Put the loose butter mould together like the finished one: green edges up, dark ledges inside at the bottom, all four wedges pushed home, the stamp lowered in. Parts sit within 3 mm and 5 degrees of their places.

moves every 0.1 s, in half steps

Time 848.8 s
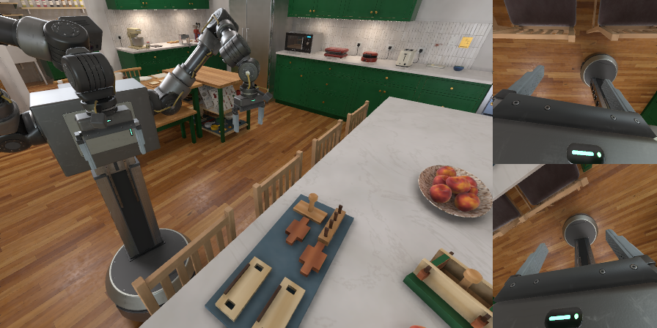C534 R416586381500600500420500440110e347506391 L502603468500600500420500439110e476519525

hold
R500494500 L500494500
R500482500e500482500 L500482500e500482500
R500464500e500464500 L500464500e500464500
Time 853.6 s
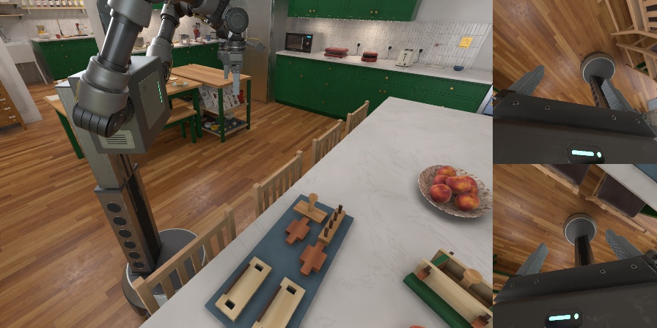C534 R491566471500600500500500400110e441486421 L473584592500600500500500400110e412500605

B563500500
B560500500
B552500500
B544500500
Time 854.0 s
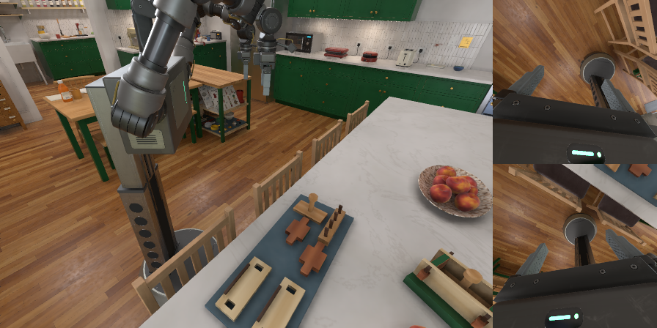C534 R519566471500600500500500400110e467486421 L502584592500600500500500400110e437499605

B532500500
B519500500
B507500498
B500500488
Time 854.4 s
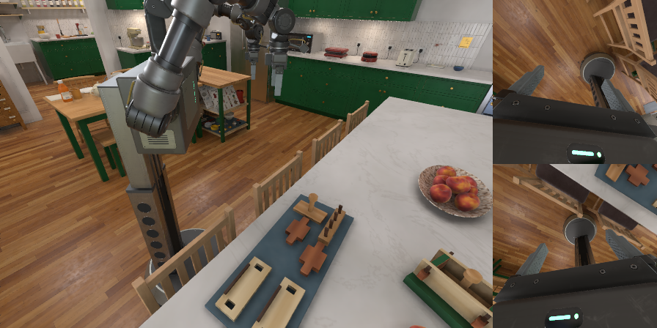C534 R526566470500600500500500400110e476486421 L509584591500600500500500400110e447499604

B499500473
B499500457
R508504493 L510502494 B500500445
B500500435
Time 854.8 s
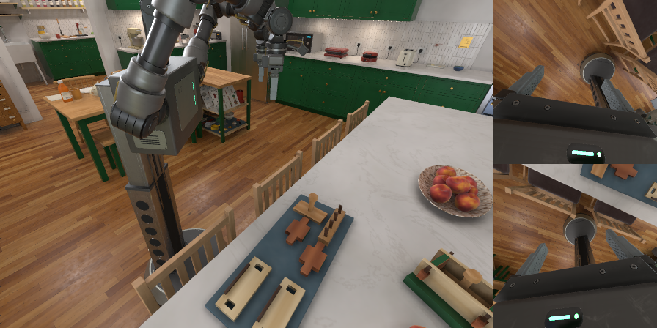C534 R523566455500600500486500401110e469486414 L523584577500600500486500401110e461500600

B500500431
L497496497 B500500429
B500500432
B500500439
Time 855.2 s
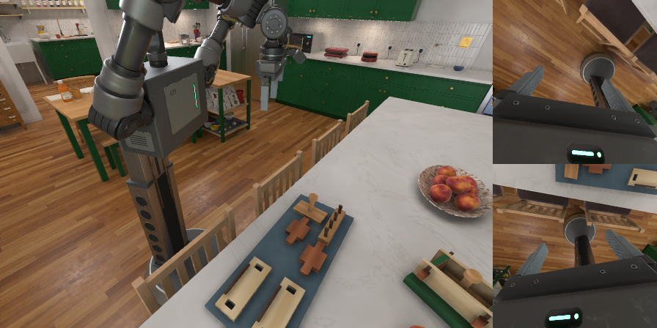C534 R516566432500600500466500406110e455486403 L542583551500600500466500406110e486499586

B500500449
B500500463
L500502504 B500500477
R500498504
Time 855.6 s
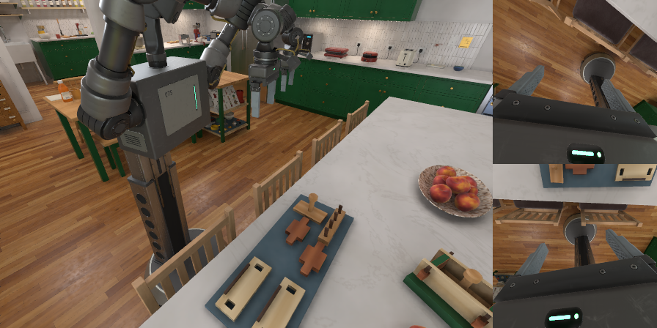C534 R512566421500600500457500410110e446486398 L549584538500600500457500410110e499499576

L496500506
hold
hold
hold
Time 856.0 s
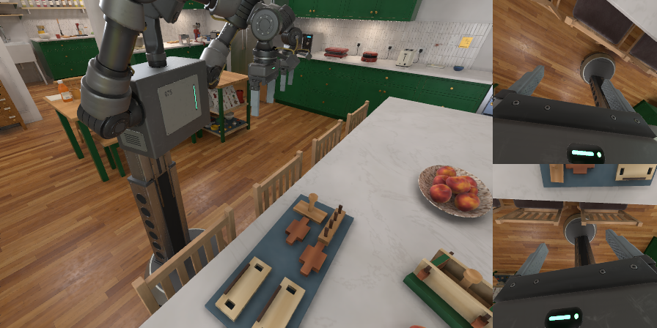C534 R512566422500600500457500410110e446486399 L548584539500600500457500410110e499500577

hold
hold
hold
hold
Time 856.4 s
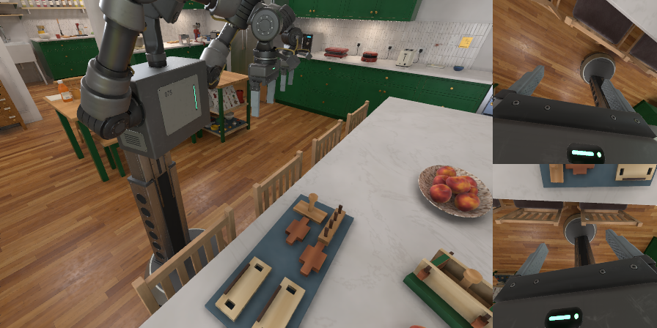C534 R512566422500600500457500410110e446486399 L548584539500600500457500410110e499500577

hold
hold
hold
L500500500498500501500
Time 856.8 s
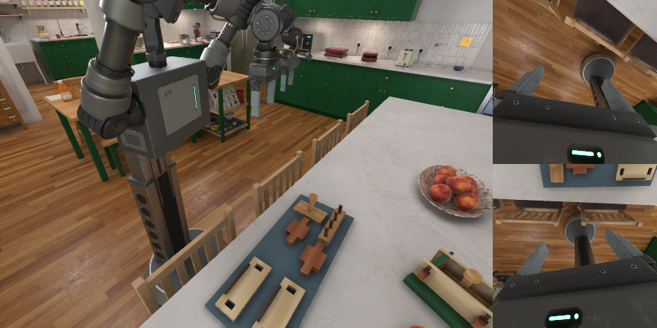C534 R512566422500600500457500410110e446486399 L548584539500600500457500410110e499500577

L500500506496498501500
L501502513492494501500
L501504519487492501500
L502508521484490502500e485526540
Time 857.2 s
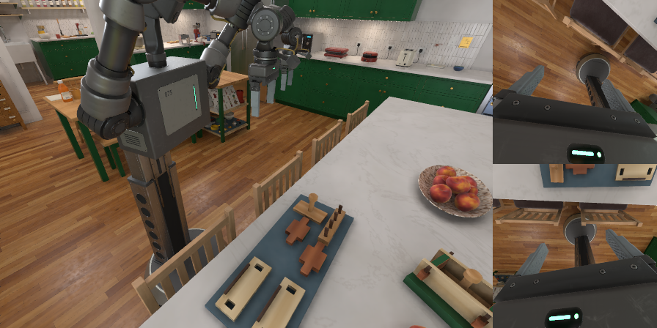C534 R512566422500600500457500410110e446486399 L549584541499600495460495408110e498502581

L501510525480488503500e485530544
L501514525476488505500e484540553
L501520525472486506500e484552560
L501526525469486508500e485564561
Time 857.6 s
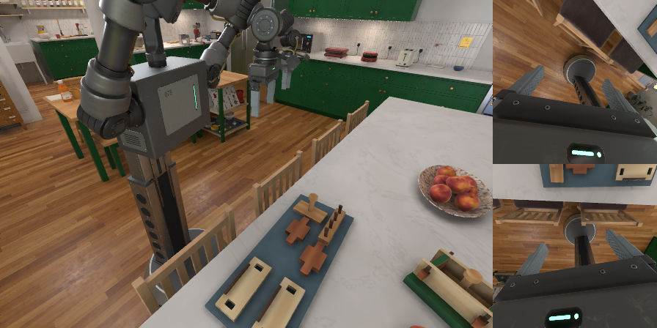C534 R512566422500600500457500410110e446486398 L549587546497598478469478408110e495510591

L503532525467486508500e488574563
L505540518462488508500e490586564
L505548507459490509500e495596560
L505552496455492511500
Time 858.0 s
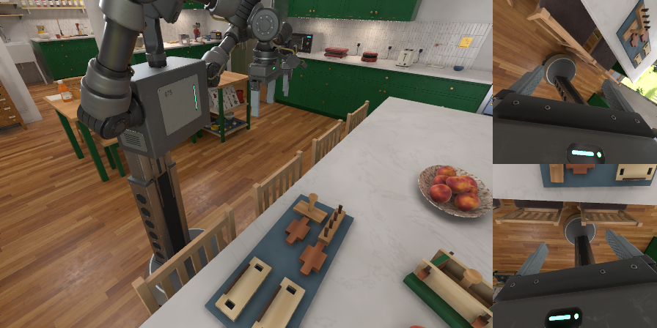C534 R512566422500600500457500410110e446486399 L550596549494586450480450416110e492527604

L506558483456494513500
L511562466452498514500
L512564448452502514500e531628518
L512564431451506512500e539636502
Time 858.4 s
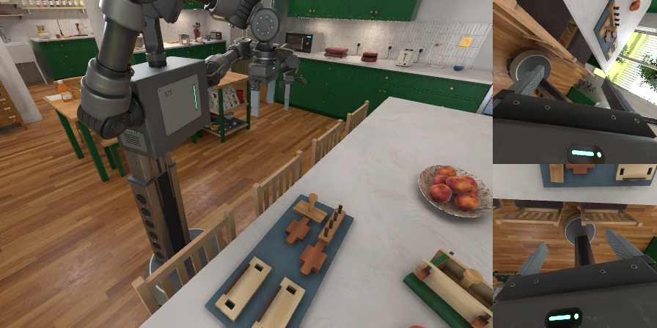C534 R512566422500600500457500410110e446486399 L551607543488567427486426434110e496551611

L513560411453510512500e552632484
L512552392455516511500e564626465
L510548376457520512500e575618445
L506534360459524511500e582604428
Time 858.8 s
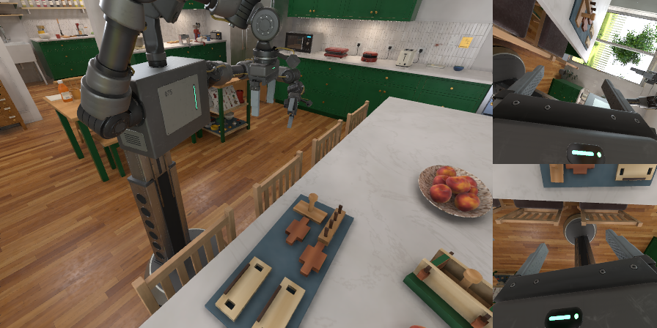C534 R512566422500600500457500410110e446486399 L554619520472536411488407466110e508577605

L501522347463528510500e590584412
L494514339466532507500e590570395
L489502337471534503500e594546382
L481496338477536500500e590526371
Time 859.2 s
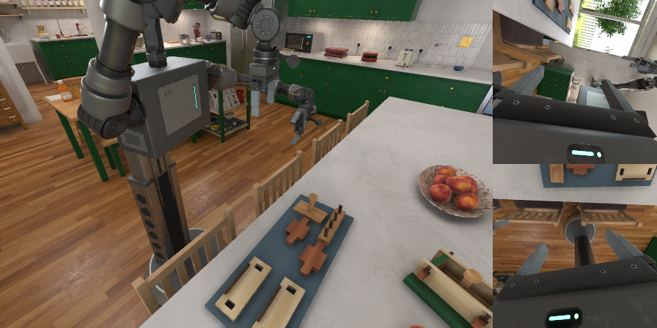C534 R512566422500600500457500410110e446486399 L552621488450514414487401491110e527591584

L475492340484536498500e586508362
L472498350490536495500e575492355
L472502359495534493500e566478353
L472504371500530489500e555466359
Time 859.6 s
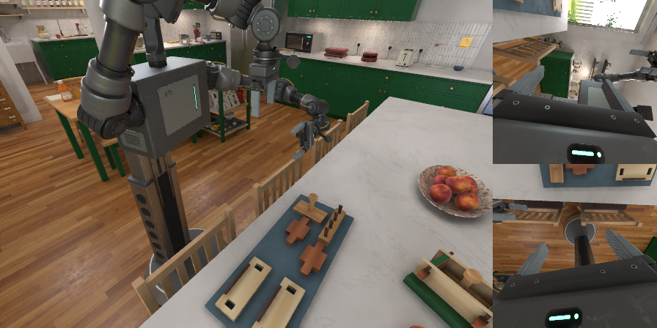C534 R512566422500600500457500410110e446486399 L547621458431511429483401501110e542590555

L475504385505528485500e540452365
L478502397507528480500e529440364
L480498409508526476500e520436373
L484494420509524473500e508432381
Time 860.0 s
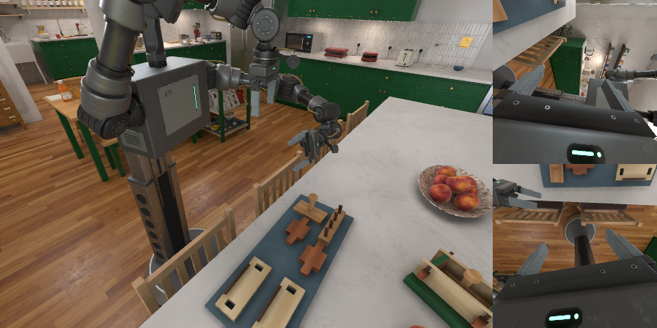C534 R512566422500600500457500410110e446486399 L543621438421524444470405501110e549579527

L491494431511522472500e498430389
L497490441512520470500e490428397
L504488449509518469500e486432407
L507484457510516470500e478434421
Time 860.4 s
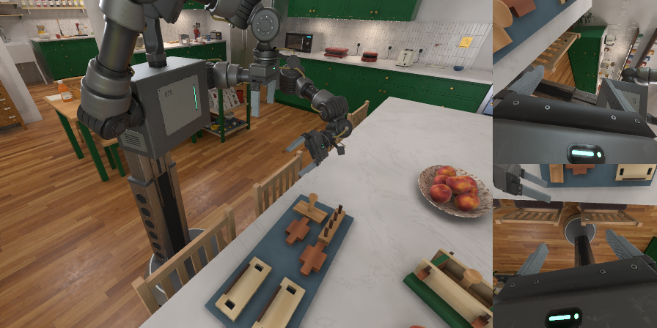C534 R512566422500600500457500410110e446486399 L542619427421542456454411500110e547566506

L512484463508516471500
L515482471509514473500
L514482475508510476500
L514482480505508479500
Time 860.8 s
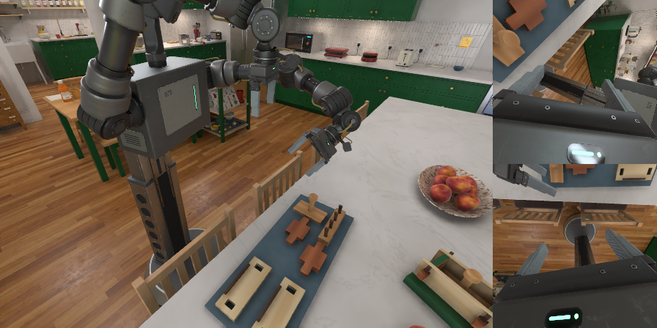C534 R512566422500600500457500410110e446486399 L545615420427560467437423501110e542555493

L511484485504506481500
L511486489502506484500
L508490493503504490500
L502494495502502495500
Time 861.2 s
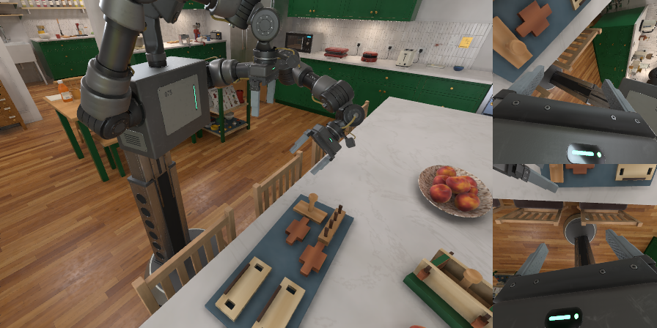C534 R512566422500600500457500410110e446486399 L547613418432567471430429502110e539550487

hold
L500500500
hold
hold
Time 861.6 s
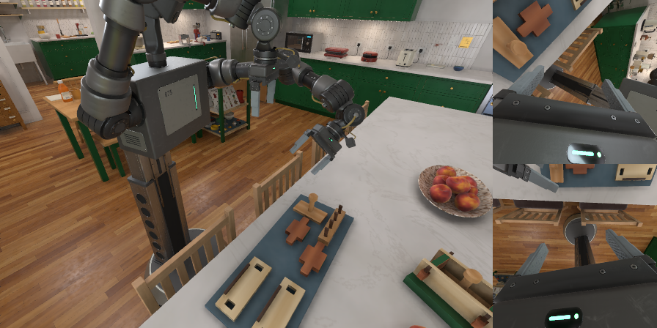C534 R512566422500600500457500410110e446486399 L547613418432567471429429502110e539549487

R501506497500510500460 L500516500498500501460
R503516492500522500460 L497528499498500501460
R512538480500534500460 L499526498500500500460
R518562469500546500460 L500510500500500500460
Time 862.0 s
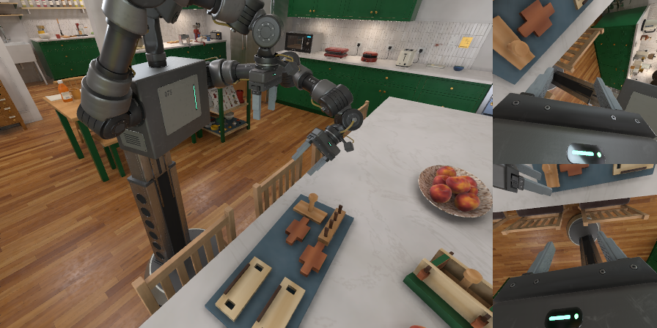C534 R513571420500600500442500418073e449487396 L547617418432567471429429502070e539552487

R525582458500552500464 L502502499500500500465
R526594451500554500500
R528598451500552500500
R526598451500552500500
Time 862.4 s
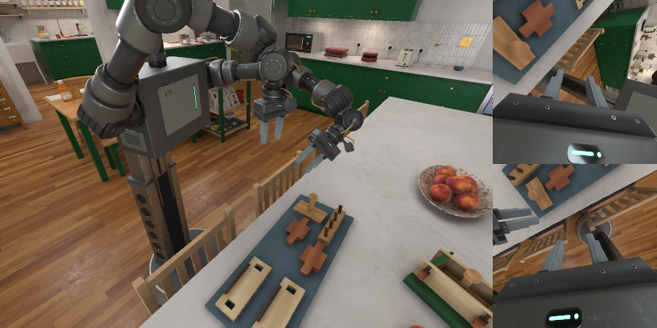C534 R518587411499600500419500441044e459497387 L547617418432567471430429502042e539552487

R526598451499550498500
R527598453499548498500e549574449
R528598451499548498500e547580450
R528596451500548500500e545588450
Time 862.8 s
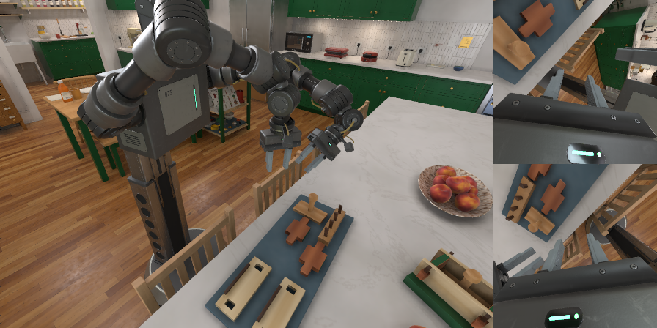C534 R524607402500600500404500472044e469511378 L547617418432567470429429502042e539552487

R528596451500548500500e540590455
R526598451499548498500e536590460
R527598453499550498500e531586469
R527596453499550498500e529594470
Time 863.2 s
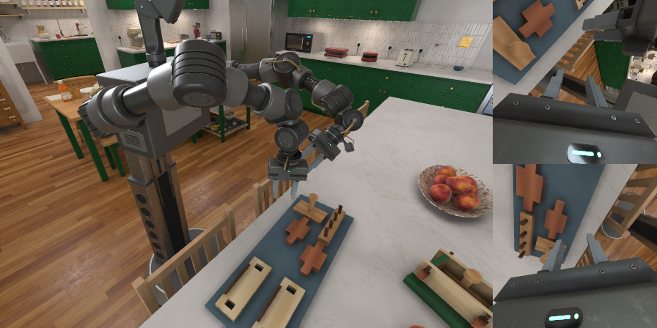C534 R530629391500600500401500511044e476529370 L547617418432567471430429502042e539552487

R529596452499552498500e527596475
R528596451500552500500e523594482
R526588456500552500500
R522576462499552498500
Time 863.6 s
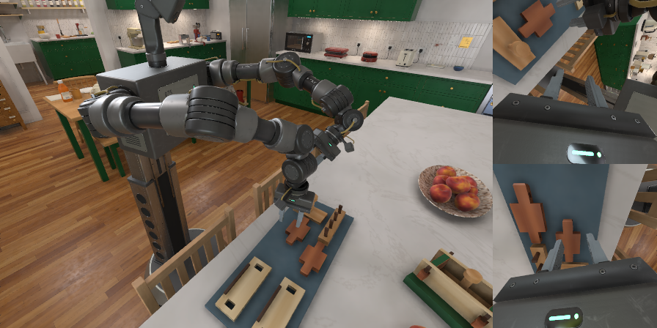C534 R535648381499600500411499546044e481548366 L547617418432567471430429502042e539552487

R514550475499542498500
R508526486499530498500
R503508497499516498500
hold
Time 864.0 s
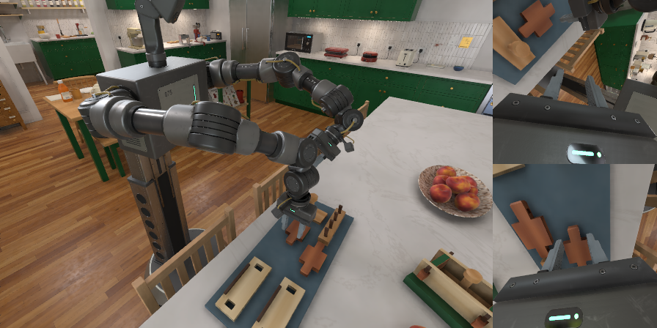C534 R537653378500600500421500562044e482556365 L547617418432567471430429502042e539552487

hold
R500500500
hold
R500508500
R503520501
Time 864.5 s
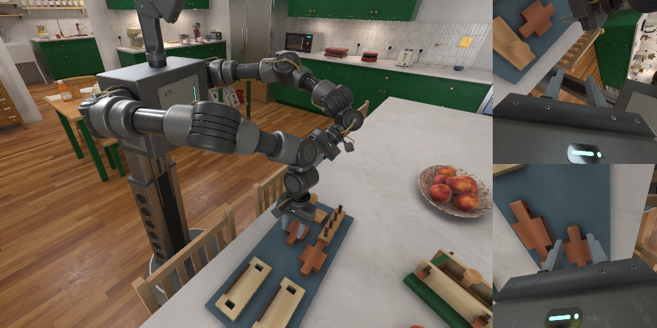C534 R537654378500600500421500562044e482556365 L547617418432567471430429502042e539552487

R503532501
R503538501499500503500
R502536499
R501534502e505538502
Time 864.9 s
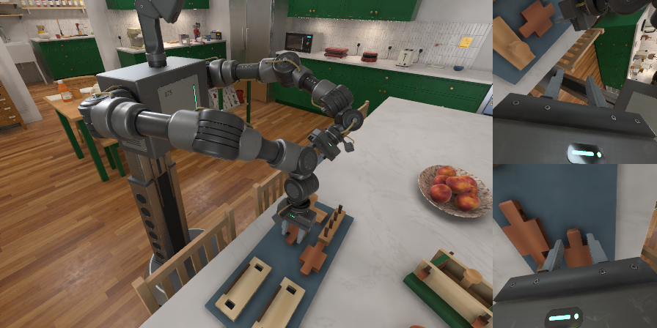C534 R537661379499600500421499562044e484561368 L547617418432567471430429502042e539552487

R500524500
R499512498
hold
hold
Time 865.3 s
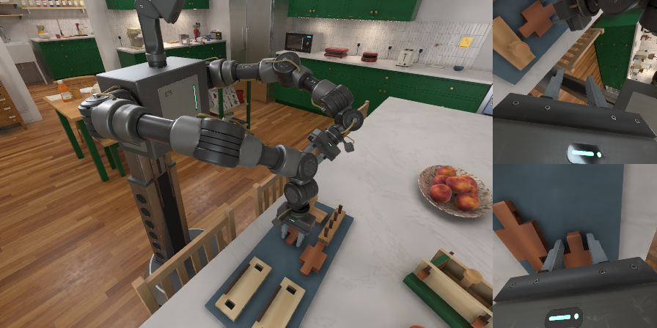C534 R538664378499600500421500562044e484565367 L547617418432567471430429502042e539552487

R501500502500500500460
R500502500500500500460
R500502500500500500460
R500500500500500500463
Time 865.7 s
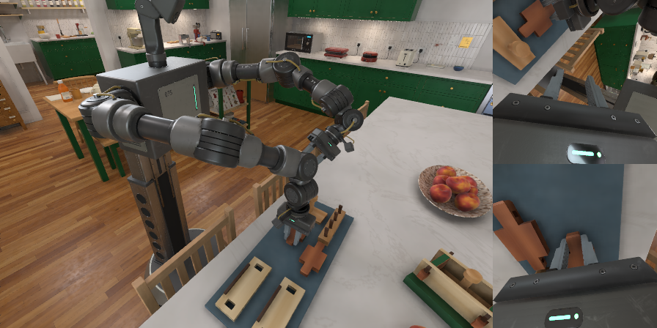C534 R538664379499600500421499562024e484565368 L547617418432567471430429502042e539552487

hold
hold
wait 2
R498482501 L510488505
R498464501501498497500 L521474509
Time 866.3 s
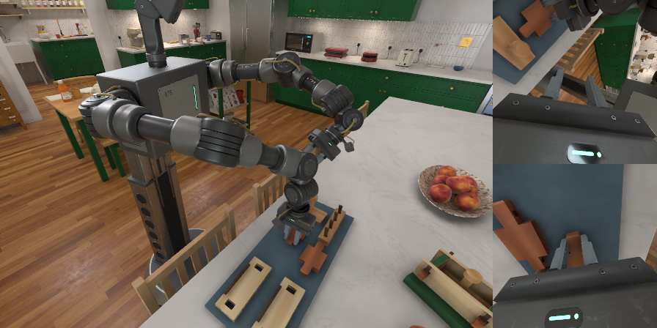C534 R538664379499600500421499562023e484565368 L547617418432567471430429502042e539552486

R503436501499490487500 L528466511
R504414505498482477500 L524470512
R505394513496474467500 L516482507
R503390525495470464500 L505492502
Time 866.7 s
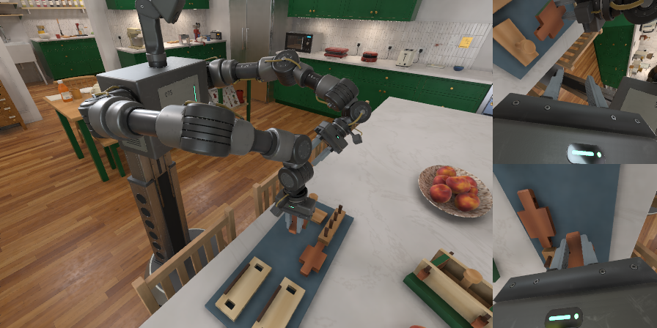C534 R538648380513599499416512552023e478552359 L553611420432567470430429502042e538550485

R502388538493468460500
R502394551491468459500
R500410566485466456500
R496430579482464453500
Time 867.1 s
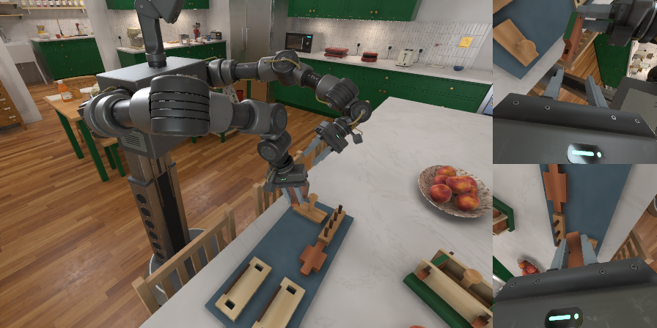C534 R539627389542591498414540531023e469538353 L553611420432567471430429502042e538550485

R495466577480466454500
R498500567479472457500
R499526543483478466500 L500500500
R502530521486484475500e517532506
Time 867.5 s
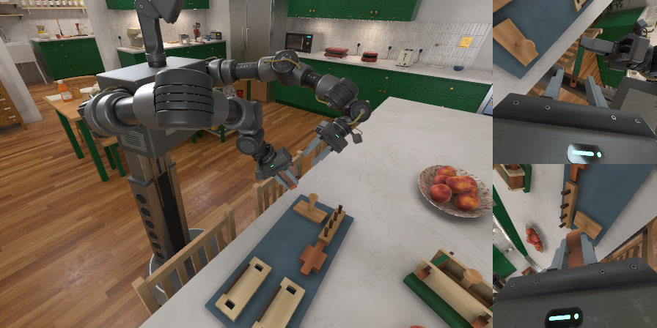C534 R538624402567575497426567506023e472539356 L553611420432567471430429502042e538550485

R501520504e509522501
R500508500e502506499
hold
hold
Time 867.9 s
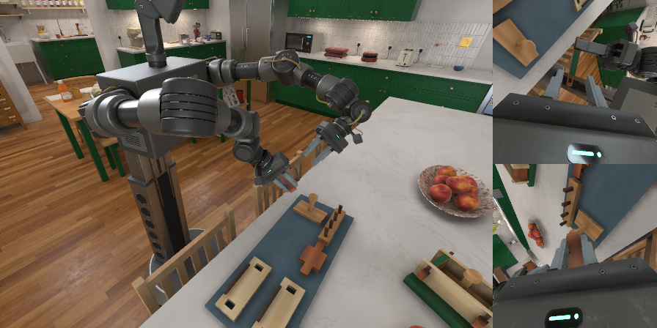C534 R538627403570571497429570502023e473541356 L553611420432567471430429502042e538550485

hold
L492510497
L481520490
L466534485
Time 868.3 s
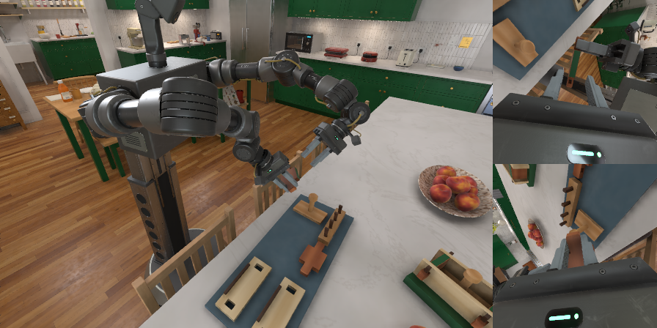C534 R538627403570571497429570502023e473541356 L551613420432567471430429502042e539551485

L459540482
L457544482
L459540482499498498500
L466534485
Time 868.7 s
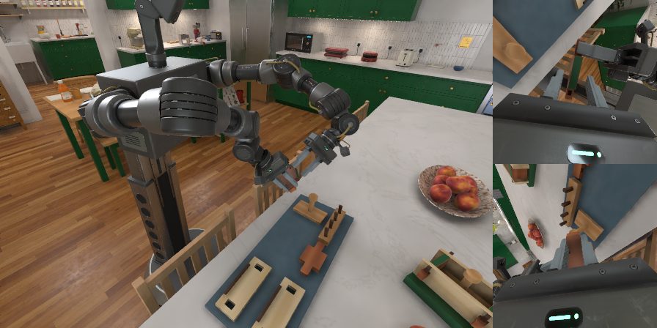C534 R538627403570571497429570502023e473541356 L543621416432567470429429502042e540554487

L474526488
L485514495
hold
hold
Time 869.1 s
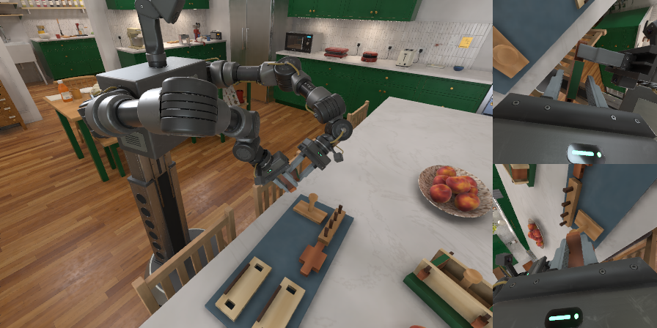C534 R538627403570571497429570502023e473541356 L539624414433567470429430501042e540556488

L500500500500500500460
L499500498500500500460
L499500498500500500460
hold
L498500501500500500473
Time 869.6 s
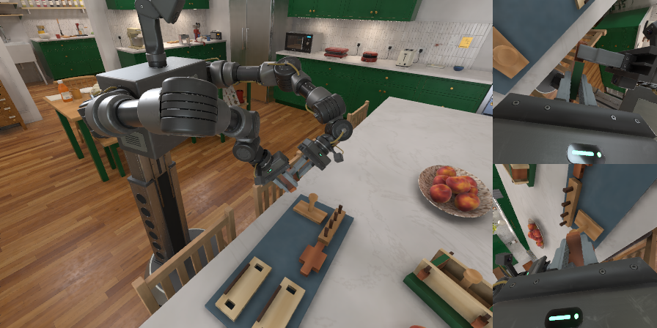C534 R538627403570571497429570502023e473541356 L539624414433567470429430501016e540556487

hold
hold
hold
L500500500
hold
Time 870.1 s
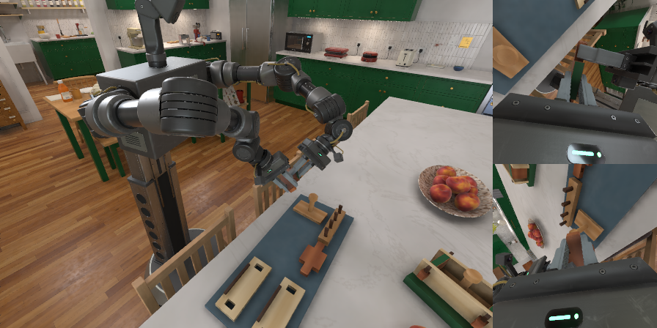C534 R538627403570571497429570502023e473541356 L539624414433567470429430501015e540556487

hold
hold
R500500500499500498517
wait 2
R498500501
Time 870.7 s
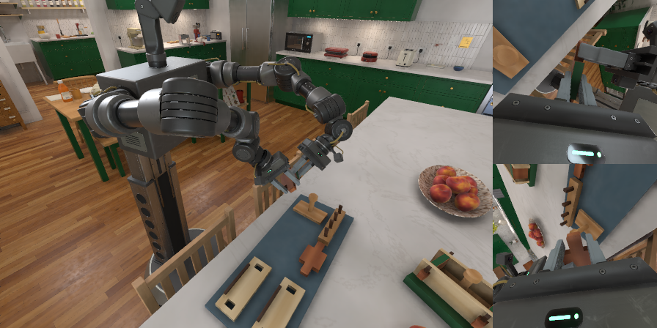C534 R538627403571570497430571502040e473541356 L539625414433567470429430501015e540556487

hold
hold
hold
R490488502 L511506500
R478478498503500501503 L525508503503498497500
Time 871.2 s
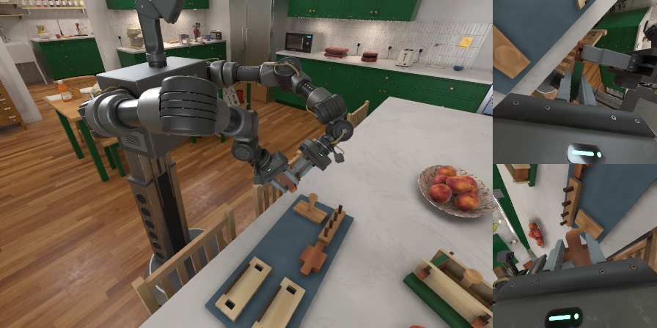C534 R538626403571571497429571501040e473541356 L540625414433567470429430501015e540556487

R469478480512506510500 L548496518509488486500
R468490456521512522500 L567476534519478476500
R484514429528518528500 L584480556521472471500
R502536411529520530500 L592498572520470469500
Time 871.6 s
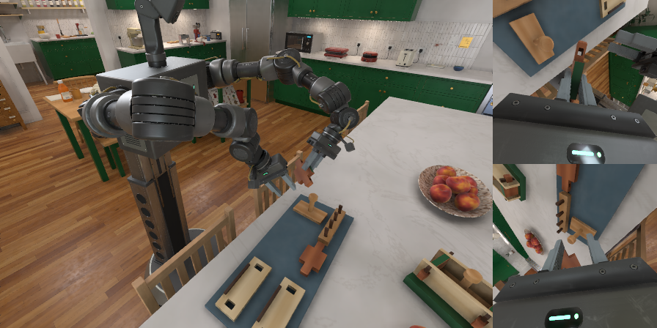C534 R532626393560580502421559518043e464539347 L555623422449581469420443482015e541550490

R514552403529520530500 L595516579518470469500
R520558402526518529500e472540461 L594526584516470470500
R523558403523520527500e487538477 L591534585515470473500
R522556406520520529500 L586538585513472473500
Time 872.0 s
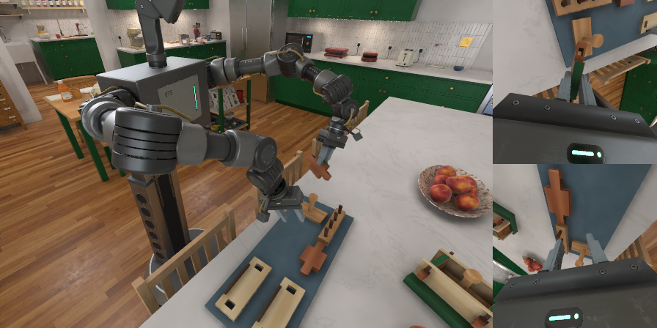C534 R537637373544589510415537538043e458547338 L573628439473592471416462460015e544547502

R522556408520522531500 L584542585513470472500
R523556410518520530500 L580548581510470470500
R523556414516522530500 L580554581510470470500
R520552424516522530500 L577560578508470471500
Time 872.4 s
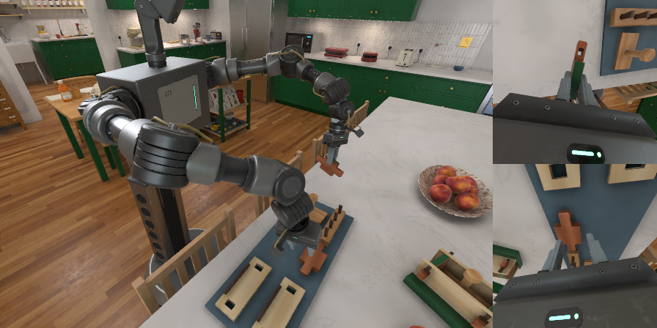C534 R541649356526595517417513554043e464556341 L590639455497597475421482441015e547550514

R515536445512520525500 L570562570506468470500
R508522465507514519500 L560564561504468471500
R503506486504508509500 L539554541503474473500
R500500496501504504500 L521542522501482480500
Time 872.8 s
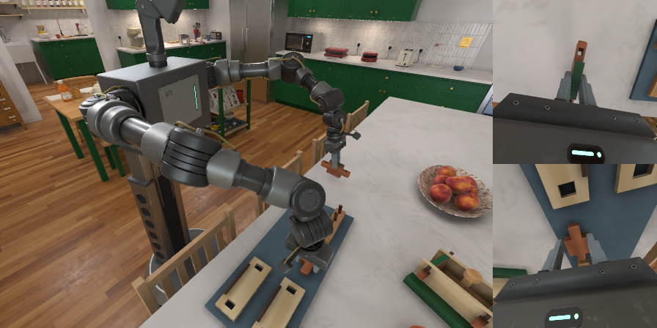C534 R543652350516596521421500561043e472563349 L601651466520596479433498426015e549557523

L507522508500490489500
L503508501500496496500
hold
hold
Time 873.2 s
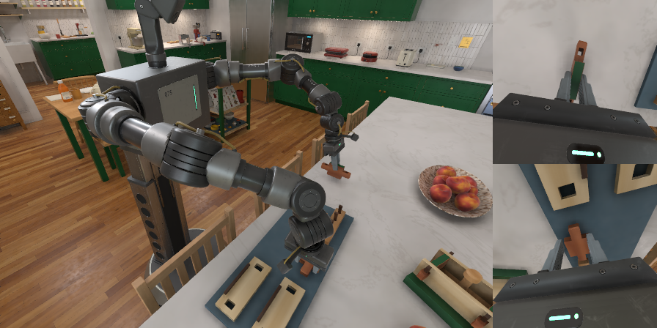C534 R542653349516597521421500561043e472563349 L601653466524595480435500424015e549560524

L498500501
hold
hold
L497500499
hold
